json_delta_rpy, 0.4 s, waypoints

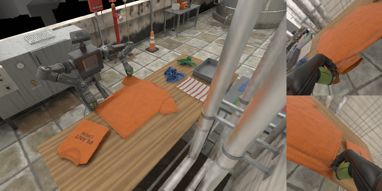R 471 -231 61, 1 -1 -100, 100 0 1, 0, tips 15 51 119, 21 55 125, 4 55 124, -12 51 122, -28 53 110. L 372 261 88, 0 -1 -100, -100 0 0, 0, tips 16 -46 121, 21 -59 126, 4 -56 124, -12 -53 122, -27 -55 109. Base. Camera 1524 -588 1113, -54 49 -68, 70 71 -4

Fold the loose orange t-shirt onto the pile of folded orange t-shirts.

{"right": {"position": {"x": 11.3, "y": -2.9, "z": 18.2}, "thumb": {"thumb_x": 3.3, "thumb_y": 13.8, "thumb_z": -7.5}, "index": {"index_x": -1.3, "index_y": -14.2, "index_z": -6.6}, "middle": {"middle_x": 0.5, "middle_y": -5.9, "middle_z": -2.7}, "ring": {"ring_x": 0.0, "ring_y": 0.7, "ring_z": 0.0}, "little": {"little_x": 0.1, "little_y": 0.0, "little_z": 0.0}}, "left": {"position": {"x": 27.5, "y": 0.0, "z": 41.2}, "thumb": {"thumb_x": 3.0, "thumb_y": -21.0, "thumb_z": -11.1}, "index": {"index_x": -1.2, "index_y": 17.9, "index_z": -7.2}, "middle": {"middle_x": 0.0, "middle_y": 4.7, "middle_z": -2.2}, "ring": {"ring_x": 0.0, "ring_y": -0.8, "ring_z": 0.0}, "little": {"little_x": 0.1, "little_y": 0.0, "little_z": 0.0}}, "base": {"forward": 0.1, "left": 0.0, "turn_left": 0.0}}
